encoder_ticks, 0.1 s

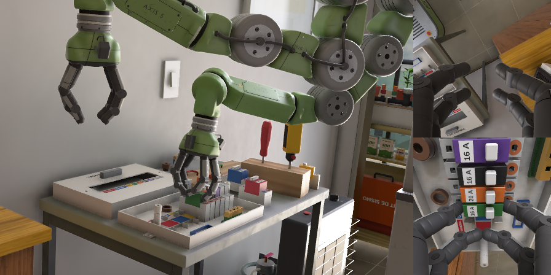R joints -52 21 8 73 150 113 15, 380 232 911, 0 20 -98, -100 0 0, 41, tips 18 -27 146, 18 30 147, -18 7 141, -18 -7 141. L joints 50 1 89 26 114 155 -58, 378 554 1128, 0 -1 -100, 53 85 -1, 29, tips 18 23 146, 18 -22 146, -18 -22 146, -18 22 146. Torso joints 829. Base. Camera -369 1241 1313, 57 -80 -21, -80 -59 8
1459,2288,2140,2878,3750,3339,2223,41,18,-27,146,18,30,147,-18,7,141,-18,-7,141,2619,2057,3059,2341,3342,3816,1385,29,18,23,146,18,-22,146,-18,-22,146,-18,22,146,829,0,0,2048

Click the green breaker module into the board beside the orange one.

1459,2285,2143,2883,3752,3340,2222,43,18,-29,146,18,31,147,-18,8,141,-18,-9,141,2619,2053,3064,2342,3342,3817,1383,29,18,23,146,18,-22,146,-18,-22,146,-18,23,146,830,0,0,2048
